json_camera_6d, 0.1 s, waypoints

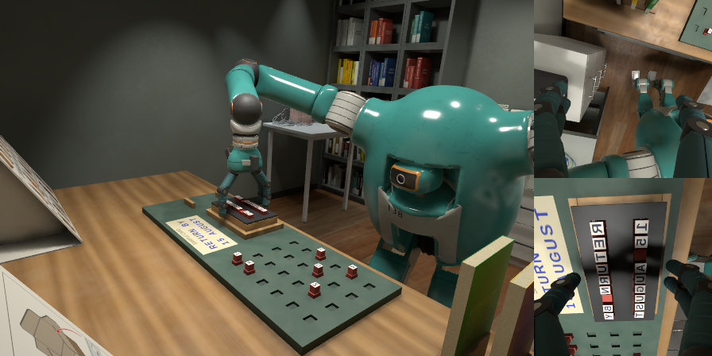R -57 67 871, -4 95 29, 78 -15 61, 104, tips 0 -62 146, 12 59 147, -12 59 147. L 469 -68 485, -5 95 29, -77 -22 60, 126, tips 0 75 145, 12 -74 147, -12 -74 147. Base. Camera 376, 4 -96 -29
{"right": {"position": [-0.057, 0.067, 0.871], "rotation": [-0.628, -0.256, 0.735, 0.777, -0.153, 0.611], "gripper": 0.104, "thumb": [0.000, -0.062, 0.146], "index": [0.012, 0.059, 0.147], "middle": [-0.012, 0.059, 0.147]}, "left": {"position": [0.469, -0.068, 0.485], "rotation": [-0.640, 0.195, -0.743, -0.767, -0.224, 0.601], "gripper": 0.126, "thumb": [0.000, 0.075, 0.145], "index": [0.012, -0.074, 0.147], "middle": [-0.012, -0.074, 0.147]}, "base": [0.000, 0.000, 0.000]}

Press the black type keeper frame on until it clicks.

{"right": {"position": [-0.057, 0.036, 0.863], "rotation": [-0.628, -0.256, 0.735, 0.777, -0.152, 0.611], "gripper": 0.104, "thumb": [0.000, -0.062, 0.145], "index": [0.012, 0.060, 0.147], "middle": [-0.012, 0.060, 0.147]}, "left": {"position": [0.469, -0.068, 0.485], "rotation": [-0.633, 0.196, -0.749, -0.773, -0.214, 0.597], "gripper": 0.126, "thumb": [0.000, 0.075, 0.145], "index": [0.012, -0.074, 0.147], "middle": [-0.012, -0.074, 0.147]}, "base": [0.000, 0.000, 0.000]}
